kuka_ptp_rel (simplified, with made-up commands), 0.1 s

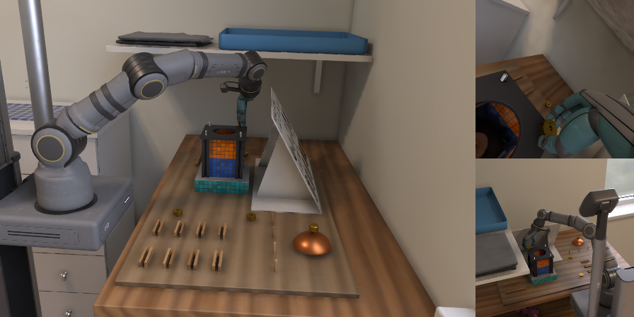R joints -3 47 49 59 -1 67 -63, 479 337 997, 0 0 -100, -14 99 0, 19, tips 13 22 104, 20 54 106, 5 54 105. Torso joints 495. Base. Camera 551 -955 1344, -6 94 -34, 100 7 3

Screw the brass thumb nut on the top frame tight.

PTP_REL {A1 -1.86, A2 -5.59, A3 -4.21, A4 6.24, A5 -0.73, A6 -7.24, A7 12.12}
GRIP(4.4)
